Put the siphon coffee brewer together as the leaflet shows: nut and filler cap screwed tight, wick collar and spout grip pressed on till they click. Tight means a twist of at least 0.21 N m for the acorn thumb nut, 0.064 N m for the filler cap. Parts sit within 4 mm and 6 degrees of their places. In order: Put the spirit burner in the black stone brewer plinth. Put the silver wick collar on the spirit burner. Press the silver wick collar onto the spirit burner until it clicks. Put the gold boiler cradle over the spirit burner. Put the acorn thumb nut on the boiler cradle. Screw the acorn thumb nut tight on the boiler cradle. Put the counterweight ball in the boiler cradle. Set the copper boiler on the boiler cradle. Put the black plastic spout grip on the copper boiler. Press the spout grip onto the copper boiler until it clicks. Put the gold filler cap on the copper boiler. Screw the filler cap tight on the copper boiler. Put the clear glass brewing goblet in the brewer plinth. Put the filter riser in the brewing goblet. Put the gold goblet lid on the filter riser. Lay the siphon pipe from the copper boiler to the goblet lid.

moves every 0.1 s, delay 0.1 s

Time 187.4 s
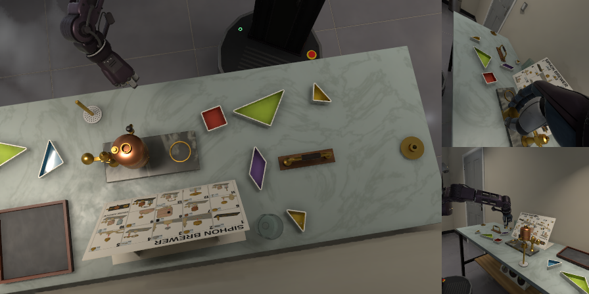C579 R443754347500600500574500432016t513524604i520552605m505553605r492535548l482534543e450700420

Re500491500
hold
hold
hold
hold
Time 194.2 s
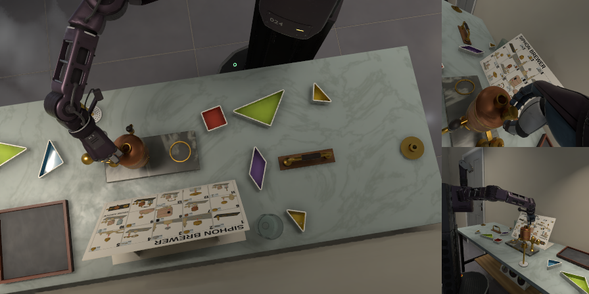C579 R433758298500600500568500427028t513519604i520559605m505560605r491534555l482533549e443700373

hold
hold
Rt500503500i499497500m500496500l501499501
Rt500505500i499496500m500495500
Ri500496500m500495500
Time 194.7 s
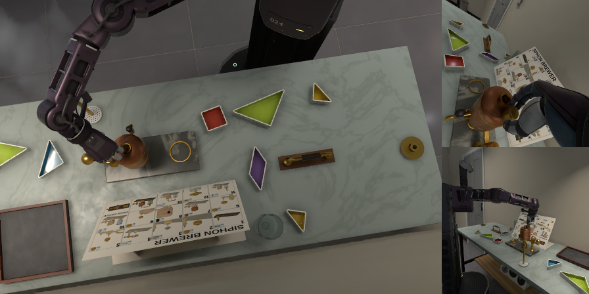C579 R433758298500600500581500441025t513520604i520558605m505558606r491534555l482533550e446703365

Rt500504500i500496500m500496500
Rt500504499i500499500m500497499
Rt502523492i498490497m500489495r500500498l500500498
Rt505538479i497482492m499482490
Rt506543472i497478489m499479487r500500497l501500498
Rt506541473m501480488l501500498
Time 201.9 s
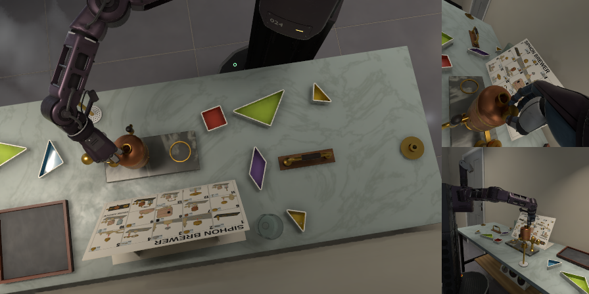C579 R433758297499600500564501423013t512528603i522553605m503552604r492534552l482533547e443700372

R502499500500540500500t504529486i494484494m501486494r500500498l500500498
R502499498500536500500t504522491i495488495m500489495r500500498
R501499498500528499500t503513496i498492498m501494498r500500499e507470496
R500499499500516499500t500503499i501498499m500499499r500500501l500500501
Rt500499500i502501500m500502500
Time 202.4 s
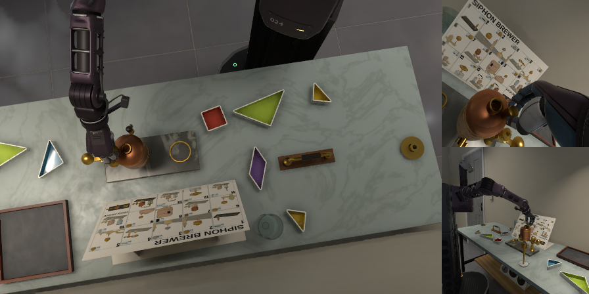C579 R433758298500600500502500400015t511526604i521553605m505553604r492534549l482533545e442688381

Rt500498499i502503500m499504500
Rt500494499i501506500m499507500r500500501l500500501
Rt501495500i499506500m500505501r500500502l500500501
Ri497503500m501502501r500500504l500500502
Rt501499501l500500502
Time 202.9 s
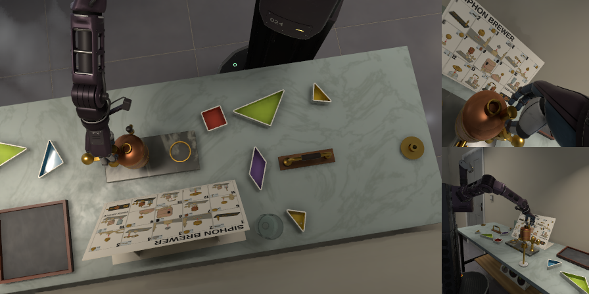C579 R433758297500600500497500400026t511520603i523558605m504559605r492534551l482533546e443686380

R503500501500494500500r500500502
R503500501500479501500r500500501l500500501
R501500502500466501500t501501500r500500501l501500502
R500499502500458500500
R501499500500455499500
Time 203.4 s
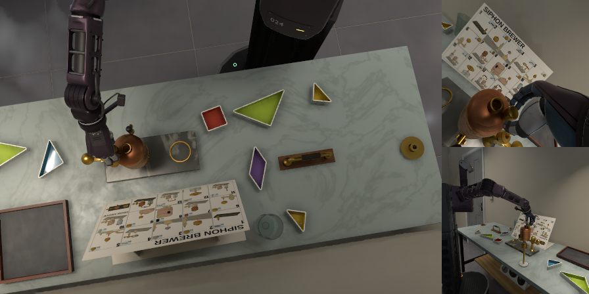C579 R433758298499600501523501403028t512519604i520559605m505559605r492534555l482533549e441693380

R502499499499454500500
R502500500499459500500
R502499501500475500500
R502499501500490500500
hold
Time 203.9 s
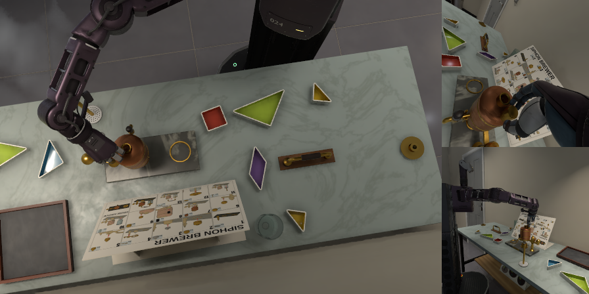C579 R433758297500600500580500440027t513519604i520559605m505559605r492534555l482533550e446703365

hold
hold
Rm500498500
Rt500504500i499496500m500495500
Rm500494500
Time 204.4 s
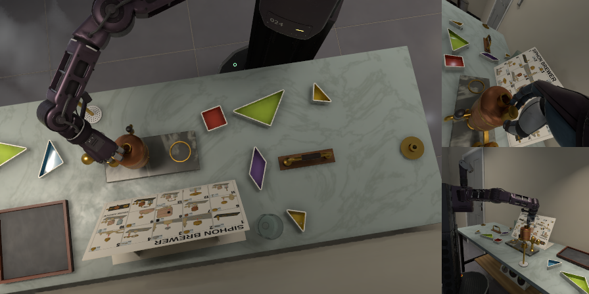C579 R433758298500600500581500441027t513519604i520559605m505559606r492534555l482533550e446703365

Rt500504500i500496500
Rt500504500i500496500m500499499
hold
Rt501518494i499492497m500489495r500500499l500500499
Rt504534483i497483493m499481491r500500497l500500498
Rt504535482i497482493m499481491
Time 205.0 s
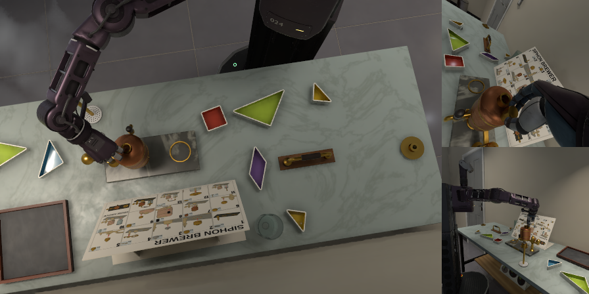C579 R433758298500600500581500441016t513525604i520554605m505553605r492534555l482533549e446703365

R502499501500511500500t504532484i498483494m499482492l500500498
R501499500500529501500i498482493r500500498l501500498
R501499501500541501500t503530485i498483493m502485493r500500498
R502500501500545500500t502527487i497485494m504492496r500500498l500500498
R503499500500542500500t501523490i497486495m504494497r500500498l500500498
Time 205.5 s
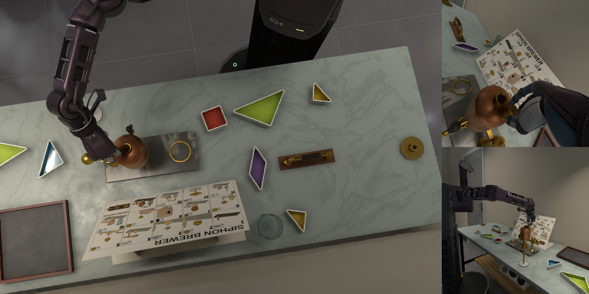C579 R433758298499600500549501413011t514527604i521555605m501547603r492534551l483533546e442699375

R503499499500538500500t500520492i497487496m503495498r500500498
R503500499500532499500t500513496i497491498m501497499e506469500
R501500499500521499500t500505498i499497499m500498499r500501500
Rt501500500i500501500m499500500r500500501l500500501
Rt502498500i501503500m499501500
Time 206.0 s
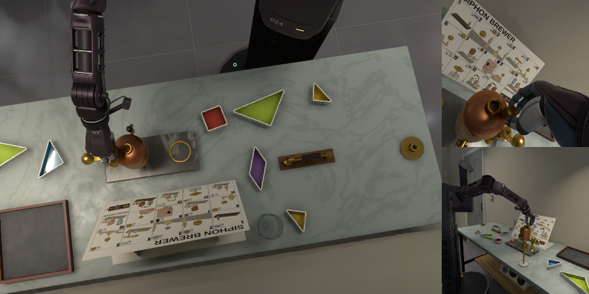C579 R433758297500600500497500400015t512525604i521555605m504550604r492534549l482533545e443686380

Rt502497500i501505500m499504500
Rt501495500i500506500m500508500r500500502l500500501
Ri499502500m501508501l500499502
Ri498500500m502505501
R502500501500498500500t499499500r500500502l501499502
